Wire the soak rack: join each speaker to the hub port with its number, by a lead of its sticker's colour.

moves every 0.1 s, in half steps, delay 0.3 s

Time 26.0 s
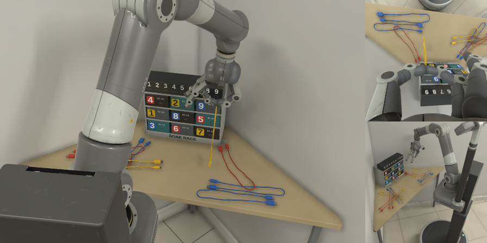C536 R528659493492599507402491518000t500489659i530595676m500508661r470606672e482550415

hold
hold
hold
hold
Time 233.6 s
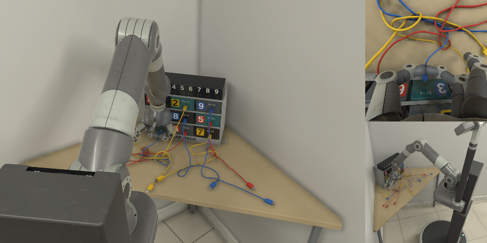C536 R473727533496599515403493522000t500488658i530595676m500508660r470603673e470586456

R502500508502498499500
R501500506
R500496504502496499500
R499492503502494499500
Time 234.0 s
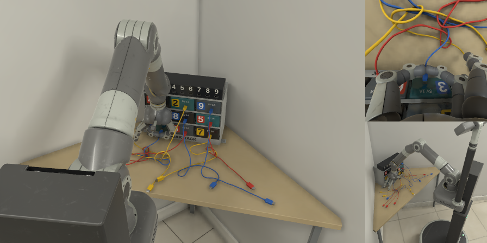C536 R473727536498599515402495520000t500488658i530595676m500508660r470603673e470588457

R499488503503494501500t500512492i500499501m500480487
R500486504504494500500t500514491m500477484
R501484506t500517489m500474481
R502484508504496498500t500520486m500471477
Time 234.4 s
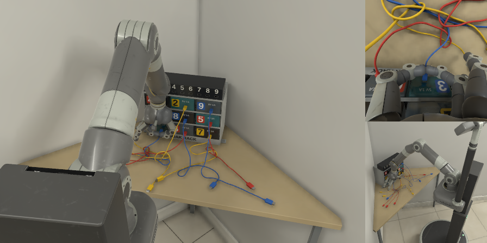C536 R473727536498599516402495517000t500488658i530595676m500508660r470603673e471587457

R503488510t500522484m500468473
R505490513t500523482m500466471
R506490520503498501500t500524482m500465470
R505490522t500524481m500464469
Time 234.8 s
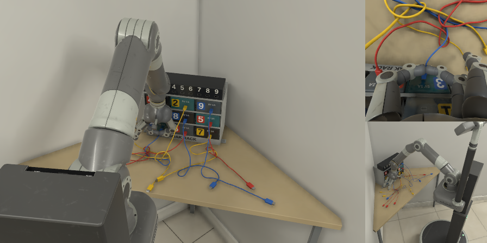C536 R473725537497599517401495513000t500488659i530594677m500507661r470603673e471586456

hold
R504490520
Re489498501
hold
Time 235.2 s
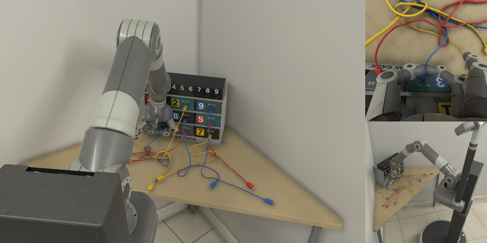C536 R473725537497599516401494513000t500489659i530594677m500508661r470603673e472587457

hold
R501494511t500524481i500501499r500506496
R499498503t500517486i500508496m500473478
R500500500t500503494i500517491m500493492r500512491
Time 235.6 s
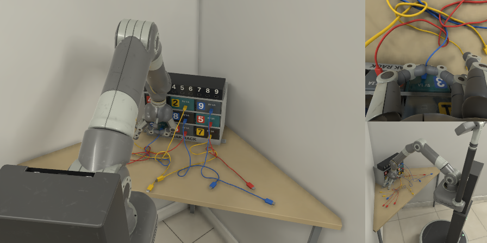C536 R473725537497599516401494513000t500489659i530594677m500507661r470603673e470587457

Rt500492498i500522487m500509498r500519485
Rt500491499i500519487m500512499r500518486
Rt500490500i500514489m500513500
R500500496t500494500i500510492m500507501r500508493
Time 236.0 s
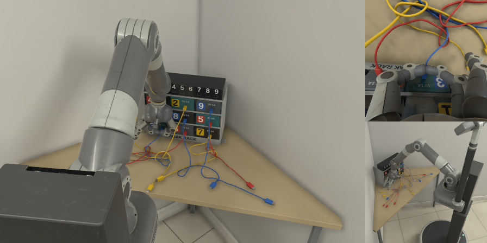C536 R473725537497598517401495512000t500488659i530605671m500507660r470607671e470587456

R497498490t500498500m500502500r500507494
R492484484
R483470477499496498500m500499500r500503497
R460458476496490500500r500504497
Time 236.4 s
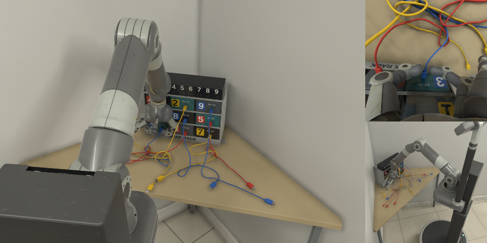C536 R473725537497598518401495512017t500479658i530623658m500519660r470618662e470586456

R435454480491484500500t500501500
R409462492488474499500
R391474499486466499500
R386494507483460498500
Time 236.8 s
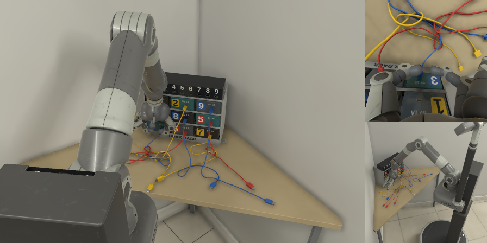C536 R467718532496599516400495507016t500479658i530625657m500518660r470621661e466578452

R392510514483454498500
R420520533484448495500
R453524552484448495500
R491524559486456494500
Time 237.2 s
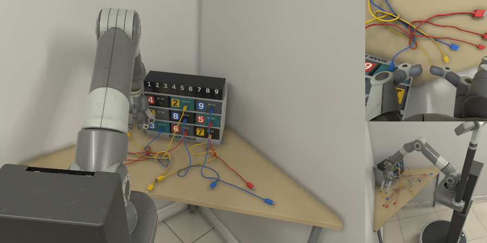C536 R444714532495600504402496481015t500480658i530625657m500518660r470623658e457583456

R523522556490468494500
R528522540494482497500
R518522522497492499500
R507516510
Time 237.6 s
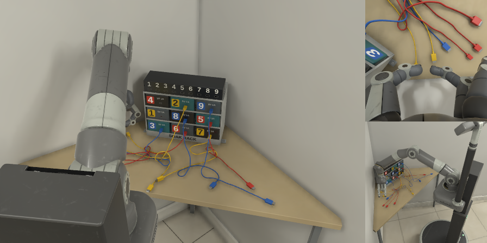C536 R436719543501600491415496447015t500480658i530625657m500518660r470624658e452604465

R501504502502500499500
hold
hold
R500522500501502497500
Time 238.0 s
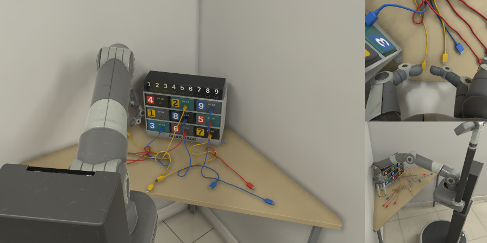C536 R440723547502599488418495442015t500480658i530625657m500518660r470624658e452611467

R500544500503506496500
R499552498503508496500
R502546499504506498500
R502538499
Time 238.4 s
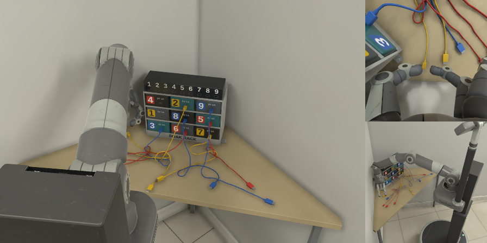C536 R440726547504599489418497443015t500480658i530625657m500518660r470624658e451613468

R502526499502500499500
R500516500
R500510500
R500506500
